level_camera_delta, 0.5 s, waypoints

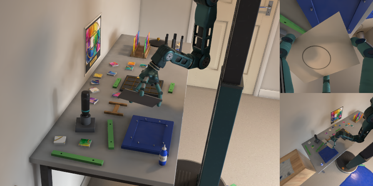R 80 756 1334, -15 67 -73, 71 -44 -55, 138, tips 0 -87 151, 60 35 154, -65 38 152. Base. Camera 916, 4 48 88, 100 -8 0

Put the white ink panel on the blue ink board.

R519539476544439518485t497516504i497491501m519481503 B500500500
